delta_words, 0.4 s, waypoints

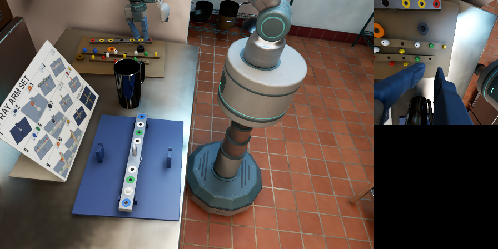R -123 729 1120, 17 98 -5, 97 -18 -18, 25. Base. Camera 1777, 7 76 64, 100 -10 0

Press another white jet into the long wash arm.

R left 42 down 71 away 51 tipaway 1 ccw 3 tipleft 1
